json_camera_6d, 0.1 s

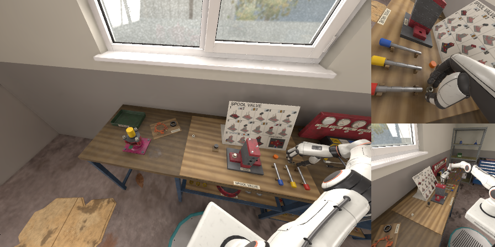R 723 254 818, 1 69 73, -78 -45 44, 25, tips 21 44 177, 34 90 178, 9 90 178, -14 57 94, -31 55 85. Base. Camera 808, 0 -69 -73
{"arm": {"position": [0.723, 0.254, 0.818], "rotation": [-0.626, 0.571, -0.532, -0.780, -0.450, 0.435], "gripper": 0.025, "thumb": [0.021, 0.044, 0.177], "index": [0.034, 0.090, 0.178], "middle": [0.009, 0.090, 0.178], "ring": [-0.014, 0.057, 0.094], "little": [-0.031, 0.055, 0.085]}, "base": [0.000, 0.000, 0.000]}

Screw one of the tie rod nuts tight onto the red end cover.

{"arm": {"position": [0.723, 0.260, 0.822], "rotation": [-0.625, 0.572, -0.531, -0.780, -0.450, 0.435], "gripper": 0.025, "thumb": [0.021, 0.044, 0.177], "index": [0.034, 0.090, 0.178], "middle": [0.009, 0.090, 0.178], "ring": [-0.014, 0.057, 0.093], "little": [-0.030, 0.055, 0.085]}, "base": [0.000, 0.000, 0.000]}
